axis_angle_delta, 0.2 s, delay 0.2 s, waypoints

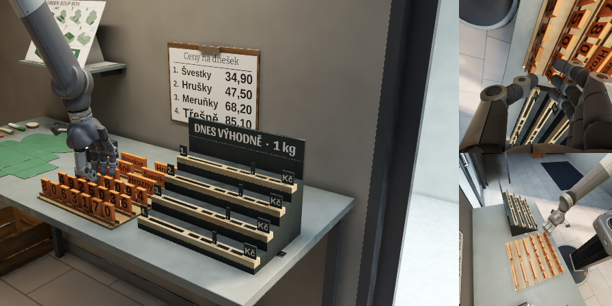R 438 -106 1011, 15 5 -99, 84 52 15, 21, tips 0 -7 173, 30 37 178, 0 37 178, -30 37 178. Camera -56 -1275 1517, 61 71 -34, 76 -65 0

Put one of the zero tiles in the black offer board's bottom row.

position: 0.9 -2.1 -3.0; rotation: 0.11 -0.02 -0.99 13.3; gripper: 2.1; thumb: 0.0 0.0 0.0; index: 0.0 0.0 0.0; middle: 0.0 0.0 0.0; ring: 0.0 0.0 0.0
